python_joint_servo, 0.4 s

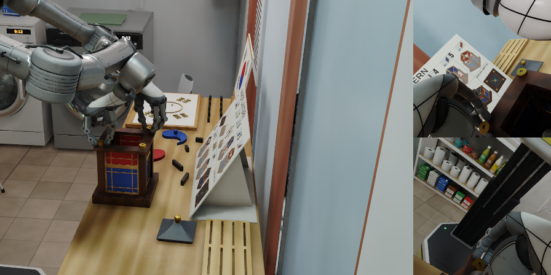R joints 70 33 -77 103 112 -89 -98, 461 -45 196, 0 -1 -100, -100 1 0, 17, tips 16 34 134, 25 66 136, 7 67 135, -11 43 71. L joints 41 41 -61 120 25 -74 55, 577 76 197, 0 0 -100, -91 42 0, 17, tips 16 -34 134, 26 -68 135, 7 -67 135, -11 -43 71. Torso joints 850. Base. Camera 848 -1397 842, -6 91 -41, 100 9 4
right.servo_j([1.229, 0.575, -1.342, 1.799, 1.947, -1.554, -1.708])
right.gripper.move(0.017)
right.move_thumb(0.016, 0.034, 0.134)
right.move_index(0.025, 0.066, 0.136)
right.move_middle(0.007, 0.067, 0.135)
right.move_ring(-0.011, 0.043, 0.071)
left.servo_j([0.710, 0.707, -1.062, 2.096, 0.441, -1.297, 0.964])
left.gripper.move(0.017)
left.move_thumb(0.016, -0.034, 0.134)
left.move_index(0.026, -0.068, 0.135)
left.move_middle(0.007, -0.067, 0.135)
left.move_ring(-0.011, -0.043, 0.071)
torso.move(0.850)
base.move(0.000, 0.000, 0.000)

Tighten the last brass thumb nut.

right.servo_j([1.189, 0.661, -1.317, 1.861, 1.938, -1.375, -1.463])
right.gripper.move(0.000)
right.move_thumb(0.016, 0.042, 0.132)
right.move_index(0.025, 0.060, 0.134)
right.move_middle(0.007, 0.062, 0.133)
left.servo_j([0.774, 0.797, -1.093, 2.074, 0.672, -1.066, 0.639])
left.gripper.move(0.011)
left.move_thumb(0.016, -0.038, 0.135)
left.move_index(0.026, -0.067, 0.136)
left.move_middle(0.006, -0.065, 0.135)
